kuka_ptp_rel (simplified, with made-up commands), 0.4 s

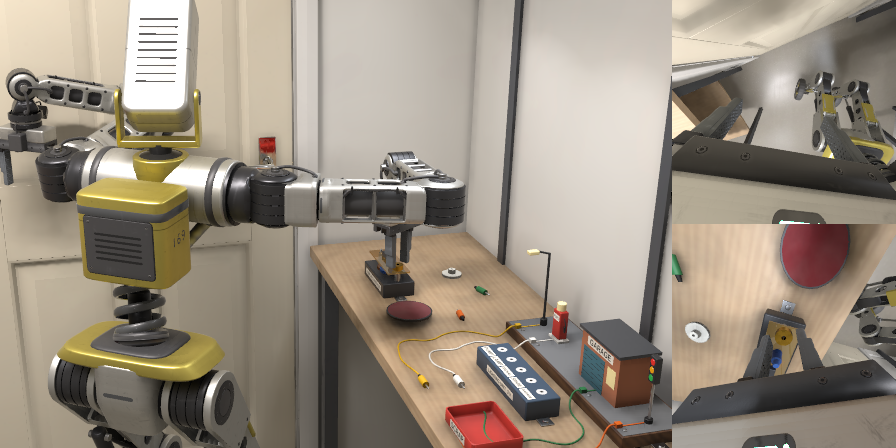R joints 88 76 -92 110 -91 87 150, 390 -365 84, 0 0 -100, -90 45 0, 34. L joints 100 -15 58 138 -123 -104 -131, 169 384 245, 0 0 -100, 0 -100 0, 110. Torso joints 359. Base. Camera -1456 -842 846, 89 30 -34, 32 -95 1

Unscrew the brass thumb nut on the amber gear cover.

R: PTP_REL {A1 -1.10, A2 -0.16, A3 -0.51, A4 -0.20, A5 -0.77, A6 -1.40, A7 0.02}
